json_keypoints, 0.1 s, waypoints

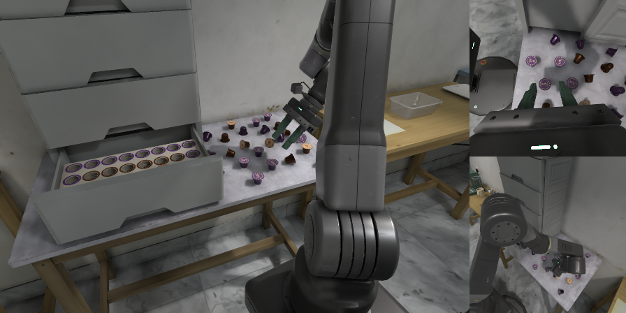R 458 -160 102, 11 61 -78, 99 1 15, 45. Base. Camera -117 287 536, 74 -37 -57, -45 -89 -1
{"arm": {"points": [444.7, -233.8, 196.4, 425.9, -160.7, 97.7, 489.8, -160.0, 107.2]}, "base": [0.0, 0.0, 0.000]}

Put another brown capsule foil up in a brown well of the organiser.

{"arm": {"points": [444.3, -294.7, 157.8, 427.8, -206.6, 71.7, 491.6, -217.0, 73.1]}, "base": [-0.3, -0.1, 0.000]}
